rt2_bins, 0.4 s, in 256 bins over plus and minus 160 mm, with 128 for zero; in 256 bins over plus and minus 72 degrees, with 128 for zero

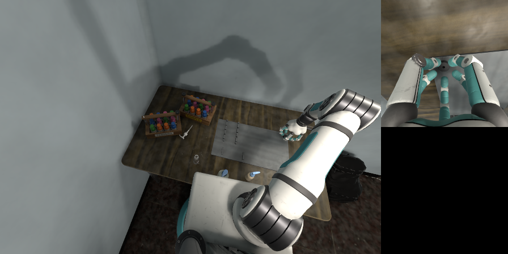R 596 -319 42, 0 0 -100, -44 90 0, 35, tips 0 -26 146, 25 -8 147, 15 20 147, -15 21 147, -25 -8 147. Base. Camera 9 198 923, 51 10 -86, 20 -98 0

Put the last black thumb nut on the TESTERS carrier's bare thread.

0 128 128 116 128 128 128 198 128 128 128 128 128 128 128 128 128 128 128 128 128 128 128 128 128 128
